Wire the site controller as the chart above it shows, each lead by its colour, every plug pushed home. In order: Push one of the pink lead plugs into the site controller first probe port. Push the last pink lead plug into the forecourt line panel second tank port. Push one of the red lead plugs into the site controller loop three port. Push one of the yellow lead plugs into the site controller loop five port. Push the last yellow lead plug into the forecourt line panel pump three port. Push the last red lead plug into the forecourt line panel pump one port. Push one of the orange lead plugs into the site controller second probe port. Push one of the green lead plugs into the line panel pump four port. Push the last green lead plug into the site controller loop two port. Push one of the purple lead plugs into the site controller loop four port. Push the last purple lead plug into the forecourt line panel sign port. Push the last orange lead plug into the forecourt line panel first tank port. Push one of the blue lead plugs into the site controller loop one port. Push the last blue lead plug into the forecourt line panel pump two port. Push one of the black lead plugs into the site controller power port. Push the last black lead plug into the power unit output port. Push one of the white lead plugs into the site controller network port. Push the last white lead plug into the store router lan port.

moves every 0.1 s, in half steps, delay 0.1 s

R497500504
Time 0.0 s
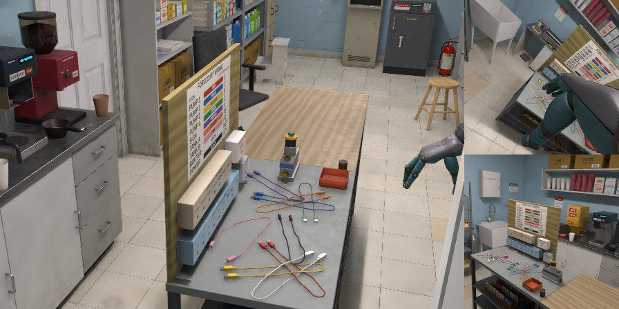C523 R624645551500600500404500527093t515490622i521603619m504605623r487605619l472601598e664610564

Rm500499500
Ri498500500m500485501r500493502l500498501
Ri496500500m500461494r500464501l501481507
Ri495500500m501442477r501442485l504457503
Rm502449466r503439464l509440482
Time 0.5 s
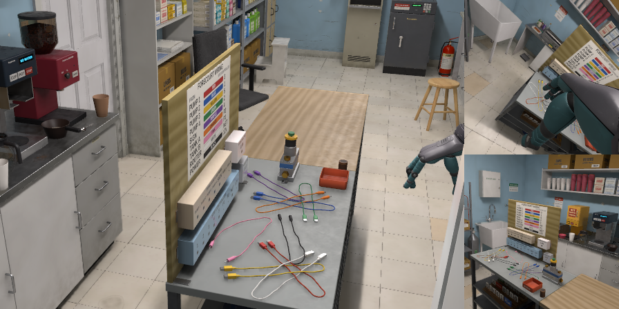C523 R624645551500600500404500527080t515490622i518603619m504566617r487570620l473581605e664610564

Rm502471471r504462462l509452467
Rr503484472
Rm501497493r501496491l503493484
Rr500499497
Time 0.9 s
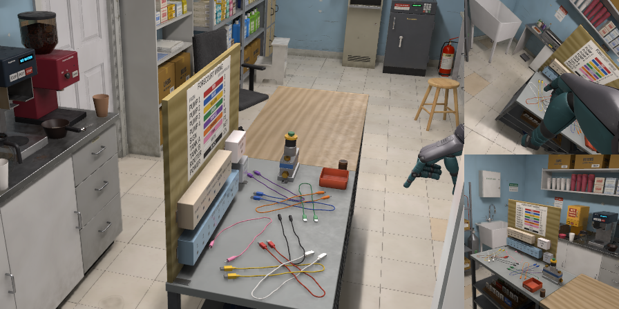C523 R624645551500600500404500527065t515490622i516603619m506537588r491532581l481533573e664610564

R494498517r500499498l501499498
R488498538r500500496
R479500561
R473500578r500500498
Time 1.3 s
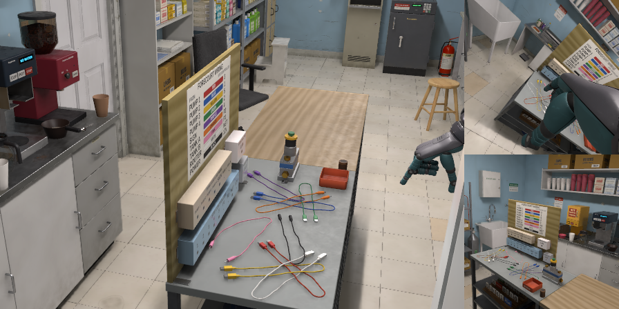C523 R621645558500600500404500527065t515490622i516603619m507536587r491532579l482532571e662610570

R472498586
R471498588
R471500590
R469500590
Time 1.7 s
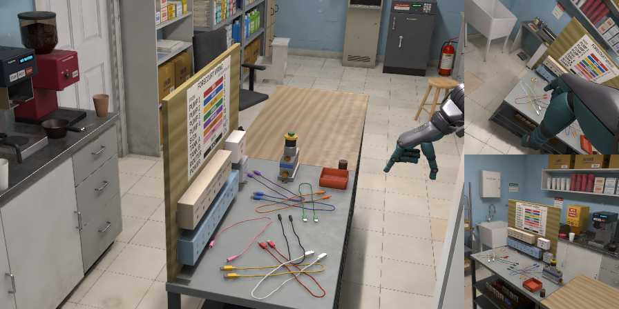C523 R615645577500600499404501527065t515490622i516603619m507536587r491532579l482532571e658611587

R469500588
R472500584
R477500573
R479498559
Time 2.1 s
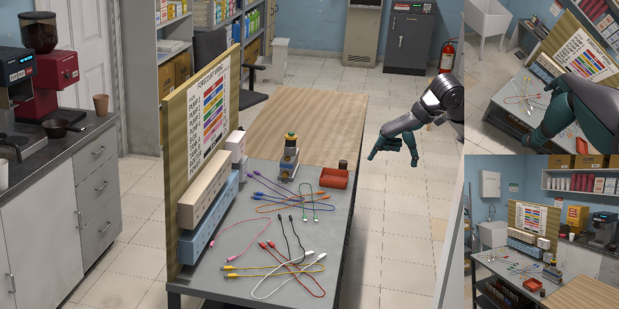C523 R609645595500600499404500527065t515490622i516603619m507536587r491532579l482532571e654611602

R488500538
R494500517
hold
hold
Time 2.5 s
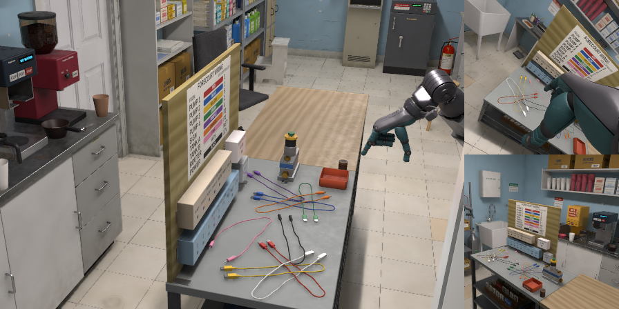C523 R608645600500600500404500527065t515490622i516603619m507536587r491532579l482532571e653611606

hold
hold
R497500505
R496500507
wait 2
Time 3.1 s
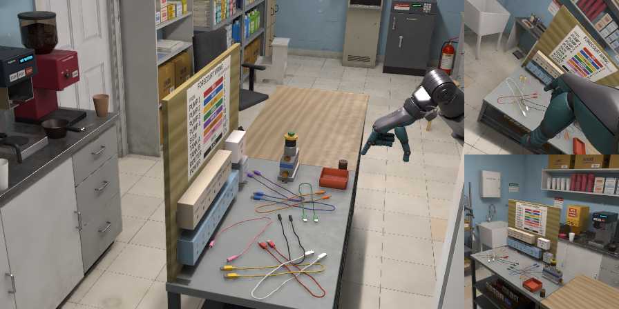C523 R608645600500600500404500527065t515490622i516603619m507536587r491532579l482532571e652611606

hold
B501503500
B503509500
B507518500
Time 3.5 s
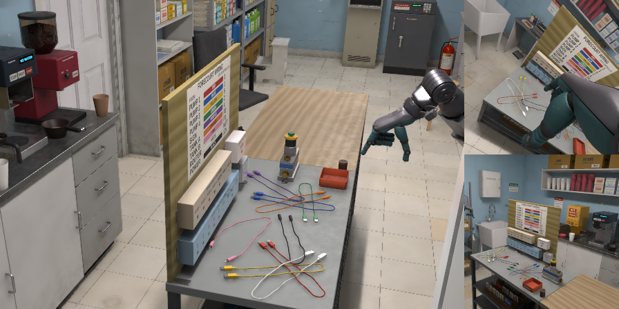C523 R607645599500600500404500527065t515490622i516603619m507536587r491532579l482532571e651611604

B510527500
B513536500
B516543500
B518549500
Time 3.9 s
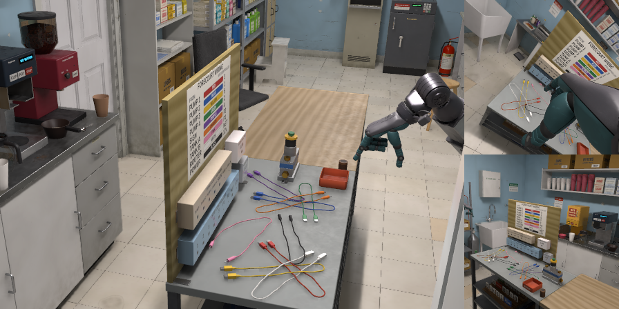C523 R597645586500600500404500527065t515490622i516603619m507536587r491532579l482532571e642611591

B519554500
B521558500
B523561500
B523562500
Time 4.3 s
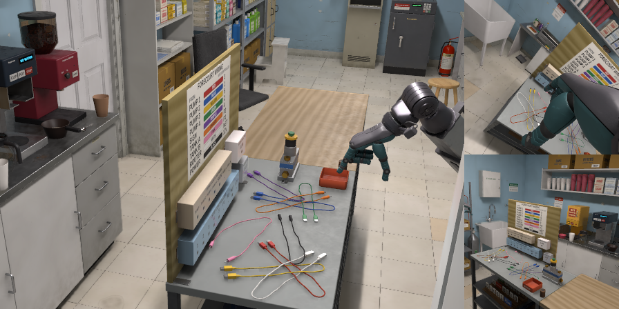C523 R581645564500600500404500527065t515490622i516603619m507536587r491532579l482532571e626611569

B523563500
B522562499
B522560499
B520555500
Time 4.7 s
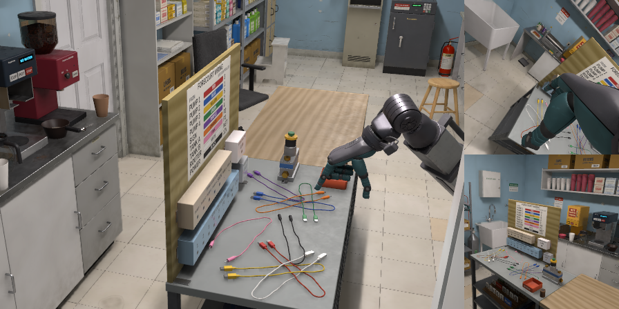C523 R564645540500600500404500527065t515490622i516603619m507536587r491532579l482532571e609611546

B518550500
B516544500
B514537500
B511528500
